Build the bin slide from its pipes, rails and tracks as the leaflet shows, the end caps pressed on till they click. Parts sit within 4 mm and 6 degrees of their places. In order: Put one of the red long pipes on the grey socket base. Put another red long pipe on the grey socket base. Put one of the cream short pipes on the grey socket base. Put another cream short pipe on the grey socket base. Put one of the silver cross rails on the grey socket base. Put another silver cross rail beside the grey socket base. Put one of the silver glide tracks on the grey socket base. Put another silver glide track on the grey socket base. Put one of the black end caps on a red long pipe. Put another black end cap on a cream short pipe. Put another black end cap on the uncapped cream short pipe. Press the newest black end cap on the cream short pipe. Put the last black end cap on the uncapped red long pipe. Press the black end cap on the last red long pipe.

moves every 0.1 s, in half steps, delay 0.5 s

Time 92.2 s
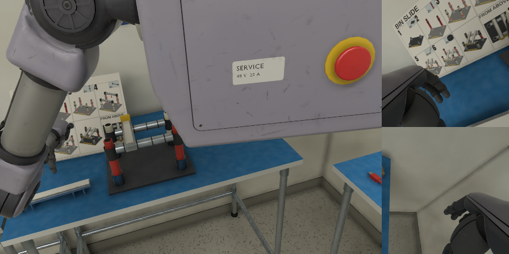C532 R576620500519598494546496589096t515488623i526605624m505606625r484606622l460602603e575594403 L373653445499600498546498411051t514486624i523420625m505420625r489460566l473462560e411585348

hold
hold
L500520500t501498500i500502500m500502500
L498538499t501495500i500505500m500505500
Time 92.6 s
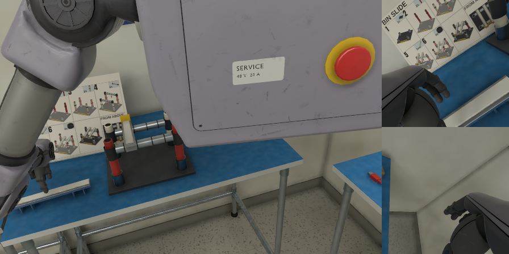C532 R576620500519598494546496589096t515488623i526605624m505606625r484606622l460602603e575594403 L370665439500600500535500406051t514486624i523420625m505420625r489460566l473462560e412586348

L500542500
L499534502t500495500i500505500m500505500
L500520500i500505500m500505500
Lt500497500i500505500m500505500
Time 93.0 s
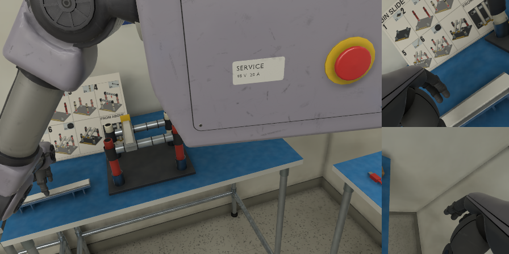C532 R576620500519598494546496589096t515488623i526605624m505606625r484606622l460602603e575594403 L369665439500600500535500406051t514486624i523421625m505420625r489460566l473462560e413587349

Lt500497500i500505500m500505500
Lt500497500i500505500m500501500
Lt500501500i500501500
Lt501490499i500504499m500505499r500500499l500500499
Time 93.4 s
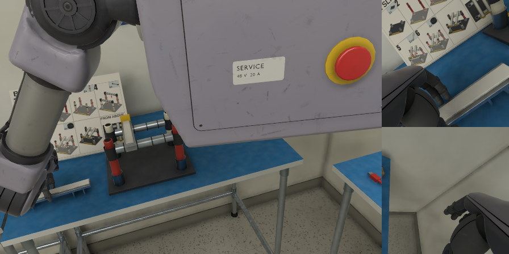C532 R576620500519598494546496589096t515488623i526605624m505606625r484606622l460602603e575594403 L369674439500600500535500406040t515481624i523426625m505426625r489460566l473462560e416590354

Lt502479495i499509497m500510496r500500497l500500497
Lt502472492i499513496m500513495
Li499513496r500500497
Lt502472491i499515496m500514495r500500497l500500498
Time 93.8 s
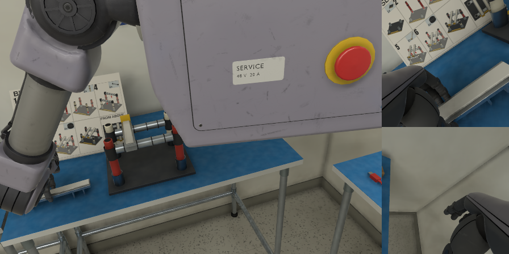C532 R576620500519598494546496589096t515488623i526605624m505606625r484606622l460602603e575594403 L369674439500600500535500406034t515479624i522431626m505430625r489460566l473462560e416590354

L499494502l500500498
L499472502r500500497l500500498
L499444502t503473491r500499497l500500498
L499418502500502500500
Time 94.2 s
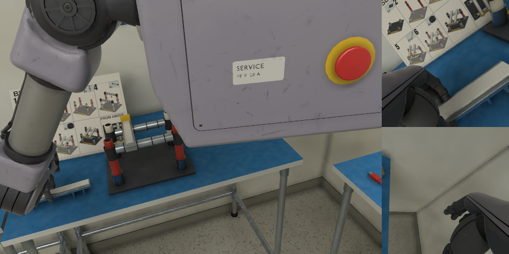C532 R576620500519598494546496589096t515488623i526605624m505606625r484606622l460602603e575594403 L369674439500600500535500406030t515477624i522431625m505431625r489460563l473462557e416590354

L503404507500504500500t504473491r500499497l500499498
L509400521498510499500
L517406537500518497500
L526416556499526494500r500499499l500499498
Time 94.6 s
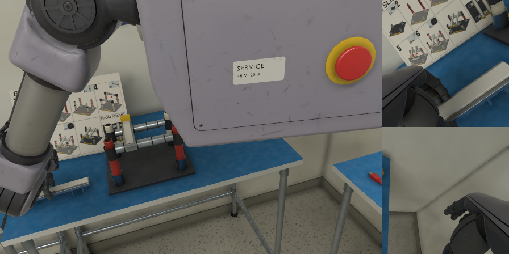C532 R576620500519598494546496589096t515488623i526605624m505606625r484606622l460602603e575594403 L369668439500600500535500406030t514476624i522431625m505431625r489459559l473462554e414588350

L531436567497532493500
L535454575496536495500
L537468576498536496500
L540476574499536494500
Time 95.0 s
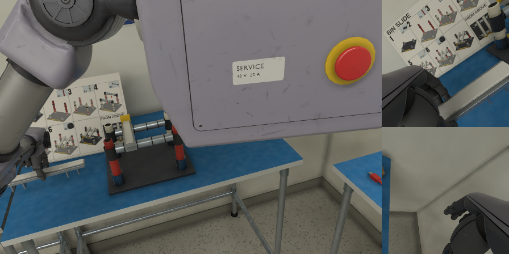C532 R576620500519598494546496589096t515488623i526605624m505606625r484606622l460602603e575594403 L371648443500600500528500404030t515476624i522431625m505431625r488458557l473461553e403578345

L542480568497536493500
L549480562496536495500
L552480555498536496500
L558480549498536496500
